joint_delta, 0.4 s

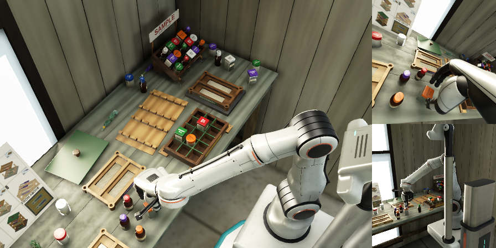R joints -41 2 124 -62 54 79, 500 237 102, 0 0 -100, 93 -37 0, 47, tips 22 32 177, 34 100 178, 9 101 178, -14 57 94, -30 56 84. Torso joints 447. Base. Camera 60 653 1288, 35 -52 -78, -83 -55 -1

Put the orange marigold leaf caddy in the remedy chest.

R499507502495493513501t500499500i500500500m500500500r500500500l500500500 B500500500
